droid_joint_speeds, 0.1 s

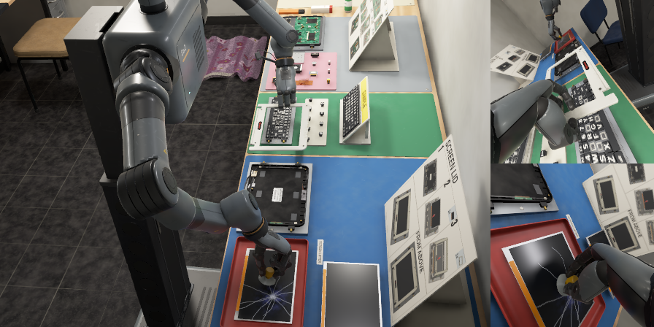R joints 39 81 -106 123 -4 -44 77, 337 -278 853, -14 -31 -94, 88 40 -26, 11, tips 16 30 123, 24 56 124, 6 59 124, -14 43 57. L joints -21 89 -25 101 133 -44 -106, 278 438 866, 0 -1 -100, -25 97 -1, 6, tips 17 -30 107, 25 -60 109, 6 -44 68, -13 -41 60. Torso joints 812. Base. Camera 545 -1216 1999, -19 75 -63, 98 18 -8

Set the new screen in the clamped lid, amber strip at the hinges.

[-0.59, 0.23, 0.36, -0.10, -1.42, 0.22, 1.02, 1.00, 0.000, 0.000, 0.000, 0.000, 0.000, 0.000, 0.000, 0.000, 0.000, 0.000, 0.000, 0.000, 0.02, -0.02, -0.01, -0.02, -0.01, -0.01, 0.01, 1.00, 0.000, 0.000, 0.000, 0.000, 0.000, 0.000, 0.000, 0.000, 0.000, 0.000, 0.000, 0.000, 0.001, 0.000, 0.000, 0.00]
